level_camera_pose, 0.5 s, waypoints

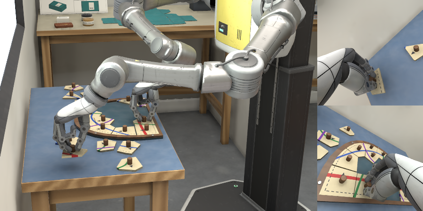R -37 650 1564, 0 100 0, -98 0 20, 11, tips 16 38 134, 25 66 135, 7 65 136, -11 45 65. L -221 613 1269, -1 100 -1, 100 1 1, 6, tips 17 -39 134, 26 -62 135, 7 -61 136, -11 -44 65. Base. Camera 679, 0 36 93, 100 -1 0
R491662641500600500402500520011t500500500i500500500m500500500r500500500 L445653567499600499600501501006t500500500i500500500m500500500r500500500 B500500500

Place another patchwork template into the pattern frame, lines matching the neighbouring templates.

R488654645500600500401500513030t499490500i500508500m500510499r500499505 L459652597500600500593500463000t500494498i500502499m500504498r500499498
